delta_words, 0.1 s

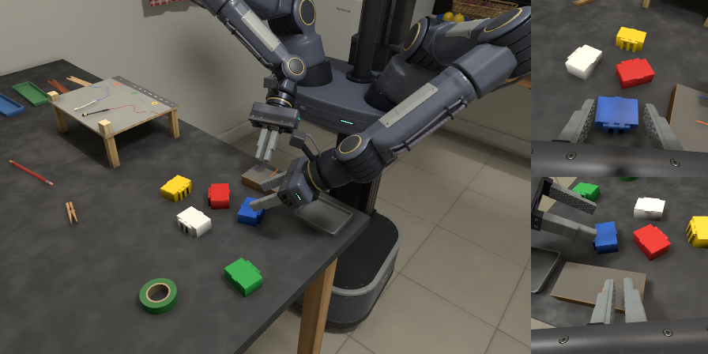R 8 536 807, -26 62 -74, -94 1 34, 10. L 6 540 666, -77 59 24, 29 0 96, 58. Camera 603, 1 59 80, 100 -2 0

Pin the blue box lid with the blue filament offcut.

R right 11 down 17 away 39 tipnear 1 cw 9 tipleft 1 open 1 L up 1 tipaway 0 open 20
